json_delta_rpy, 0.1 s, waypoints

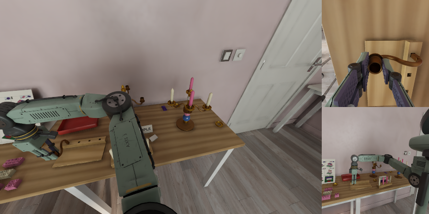R 623 417 86, 5 1 -100, 100 -6 5, 24. Base. Camera 241 -19 561, 78 -18 -59, -22 -98 0

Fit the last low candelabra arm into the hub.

{"arm": {"position": {"x": 4.1, "y": -5.6, "z": 19.8}, "rotation": {"roll": -0.3, "pitch": 0.0, "yaw": 0.2}, "grip": 0.12}, "base": {"forward": 0.3, "left": 0.1, "turn_left": 0.0}}
